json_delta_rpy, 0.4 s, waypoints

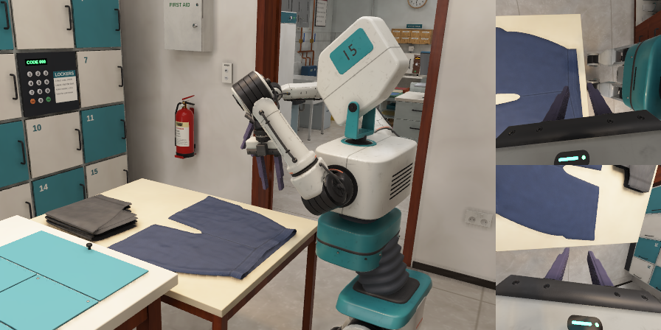R 607 -195 260, 38 5 -92, 93 0 38, 46. L 345 19 225, -12 -15 -98, -98 -15 14, 46. Base. Camera -436 1224 725, 57 -77 -29, -80 -60 3

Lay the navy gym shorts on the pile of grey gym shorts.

{"right": {"position": {"x": 70.5, "y": -2.0, "z": -62.4}, "rotation": {"roll": 13.2, "pitch": -2.6, "yaw": -23.1}}, "left": {"position": {"x": 6.0, "y": -41.5, "z": -57.8}, "rotation": {"roll": 3.6, "pitch": 7.0, "yaw": 26.7}}, "base": {"forward": 0.2, "left": 0.0, "turn_left": 0.0}}
